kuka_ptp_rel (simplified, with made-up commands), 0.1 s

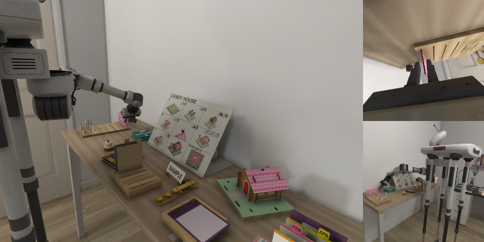R joints -83 100 111 95 124 83 -115, 636 493 890, -7 69 -72, -99 -10 0, 17. Torso joints 650. Base. Camera 239 -830 1301, 50 82 -29, 86 -51 4

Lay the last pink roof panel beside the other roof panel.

PTP_REL {A1 -0.03, A2 -0.38, A3 0.31, A4 -0.61, A5 0.35, A6 -0.52, A7 0.24}
